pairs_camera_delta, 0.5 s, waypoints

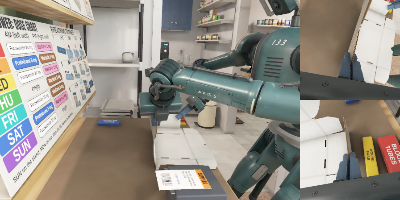R 129 74 1041, -76 64 11, -6 -24 97, 3. L 18 66 699, -9 59 80, 99 -5 15, 2. Base. Camera 387, 3 -97 -24

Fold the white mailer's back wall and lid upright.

R: position x=-1 y=+2 z=-1 rotation rx=+0.3 ry=-0.5 rz=-0.8 grip=-3 | L: position x=-3 y=+6 z=-1 rotation rx=-0.8 ry=+0.3 rz=-1.5 grip=+28 | base forward=+0 left=+0 turn_left=+0.0
